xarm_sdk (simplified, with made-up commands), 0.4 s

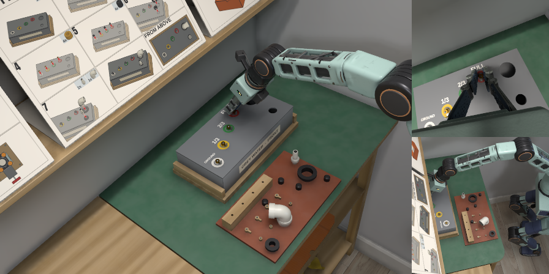R 754 196 919, 51 12 -85, 23 -97 1, 17. Base. Camera -160 704 1871, 64 -28 -71, -49 -87 -10
arm.set_servo_cartesian([754.2, 195.8, 919.2, 179.4, -31.8, 13.8])
arm.set_gripper_position(106)
base.move(0.0, 0.0, 0.0)

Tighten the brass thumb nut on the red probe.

arm.set_servo_cartesian([754.0, 197.5, 920.6, 179.8, -32.3, 53.4])
base.move(-0.1, 0.0, 0.0)
